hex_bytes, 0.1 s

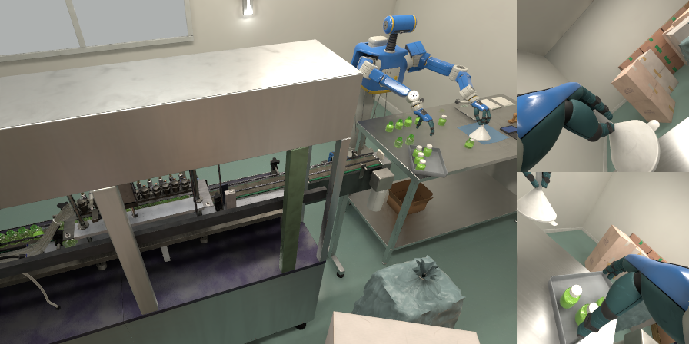R 1038 1165 1841, 17 98 -11, 41 -17 -90, 96, tips 15 -12 123, 22 106 124, 4 106 126. L 1371 1111 1837, 16 85 -50, -27 52 81, 8, tips 16 -34 124, 23 -53 125, 6 -60 125. Base. Camera 2236, 0 63 77, 100 0 0

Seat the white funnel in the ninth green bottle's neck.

7E27697527AF89D82500080080080080080080080080080084788171B8008967A1FF7800800800800800800800800800800800800
